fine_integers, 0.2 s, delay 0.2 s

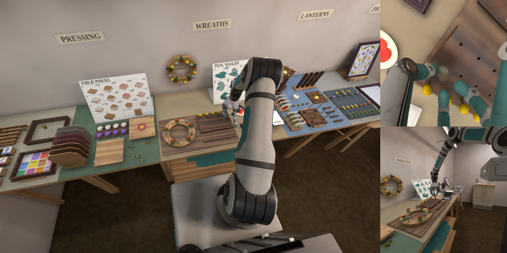R 630 -216 89, 0 0 -100, 28 96 0, 33, tips 0 -25 147, 113 -37 129, 14 20 147, -14 20 147, -110 -35 132. Base. Camera 13 172 942, 55 -10 -83, -19 -98 0
63033,-21604,8942,-4413,-31077,-69,3330,0,-2456,14686,11290,-3667,12913,1449,1992,14660,-1449,2008,14650,-11000,-3546,13188,0,0,0

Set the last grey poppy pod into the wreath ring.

63132,-21568,7865,-4417,-31094,-42,3331,0,-2426,14690,11251,-3616,12940,1415,1965,14710,-1497,2034,14618,-11409,-3702,12779,-4,-17,0
